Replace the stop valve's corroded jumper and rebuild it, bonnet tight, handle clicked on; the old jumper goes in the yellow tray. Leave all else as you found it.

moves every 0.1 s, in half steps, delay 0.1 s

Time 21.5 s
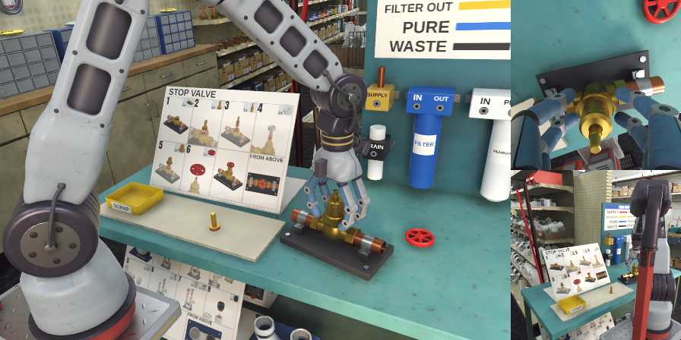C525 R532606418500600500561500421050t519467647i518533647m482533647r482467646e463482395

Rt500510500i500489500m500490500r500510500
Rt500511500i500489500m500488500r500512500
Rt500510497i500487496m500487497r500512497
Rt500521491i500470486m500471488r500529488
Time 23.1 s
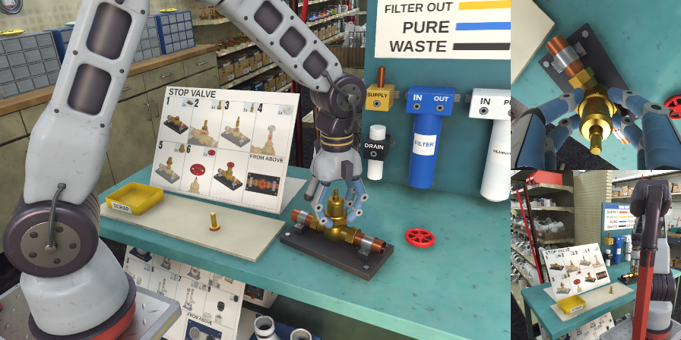C525 R532607418500600500593500537027t519479645i518522646m482522646r482478645e463482395

R500496500500390500500
R500496500500388500500
R500496500500388500500
R502496501500390500500
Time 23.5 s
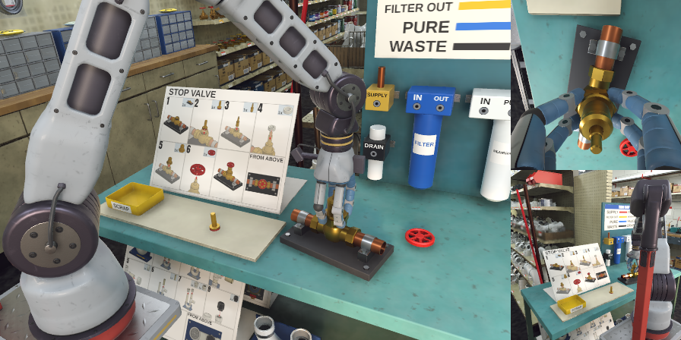C525 R532607418500600500536500593027t519479645i518522646m482522646r482478645e463482395

R502496501501390498500
R500496500501390498500
R500496500500390500500
R500496500498390499500
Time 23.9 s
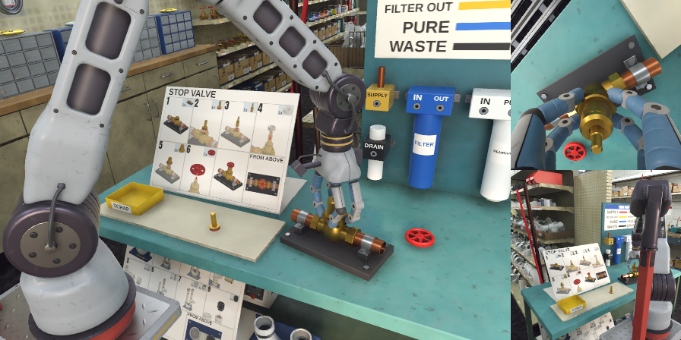C525 R532607418500600500448500585027t519480645i518522646m482522646r482478645e463482395

R500496500500390500500
R500496500500388500500
R500496500500398500500
R500496500501418498500
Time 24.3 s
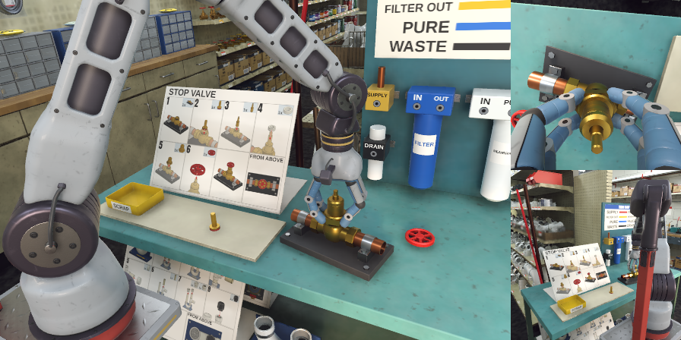C525 R532607418500600500404500529027t519480645i518522646m482522646r482478645e463482395

R500496500501446498500
R500498500500474500500
hold
hold
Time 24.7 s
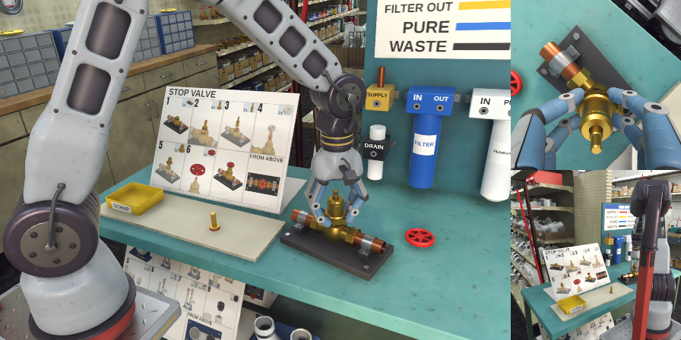C525 R532607418500600500401500487027t519480645i518522646m482522646r482478645e463482395

hold
hold
R500496500
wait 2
Rt499517493i500473489m500474489r500525489
Rt500499500i500499500m500499500r500501500
Ri500501500m500501500r500500501
R500496500r500499500
Rt500500499
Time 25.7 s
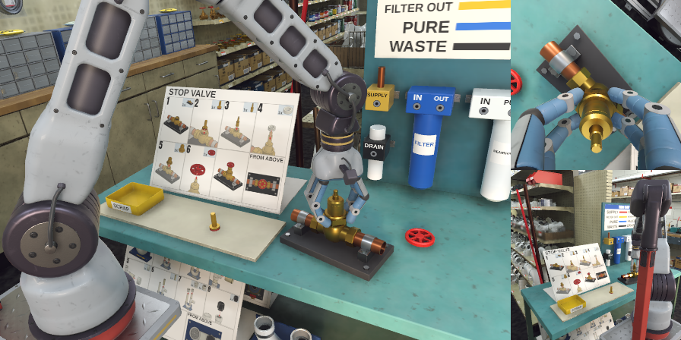C525 R532606418500600500401500487031t519477646i518524646m482524646r482476646e463482395

Ri500500499m500500499r500500499
Rt500496500i500504500m500503500r500496500
Rt499490501i500509500m500508500r500491500
Rt499489501i500509500m500509500r500491500
Rt499494501i500506500m500506500r500494500
